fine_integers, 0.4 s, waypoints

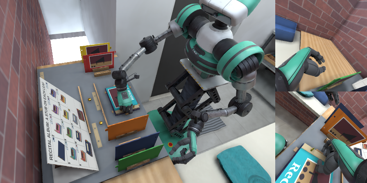R 500 40 32, -2 -1 -100, -3 100 -1, 17, tips 17 24 107, 17 70 108, 6 43 72, -10 41 61, -21 40 55. L 423 413 149, 91 1 -42, 1 -100 -1, 12, tips 15 -34 125, 23 -60 126, 6 -61 125, -10 -40 66, -21 -39 59. Base. Camera 749 591 868, -32 -59 -74, -92 37 11
50016,4046,3166,499,-31182,99,1718,1709,2411,10653,1687,6967,10786,627,4292,7167,-988,4073,6119,-2147,4008,5514,42275,41308,14917,-26432,-13,-16814,1171,1502,-3358,12457,2325,-6007,12569,642,-6051,12516,-970,-3990,6581,-2142,-3935,5916,0,0,0

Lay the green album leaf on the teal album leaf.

49971,4046,6860,499,-31182,98,1720,1703,2403,10650,1675,6976,10780,627,4372,7411,-994,4038,6515,-2052,3782,5782,42275,41307,14919,-26432,-12,-16814,1156,1516,-3365,12458,2327,-6011,12568,617,-5972,12532,-974,-3984,6584,-2122,-3934,5845,1,5,3
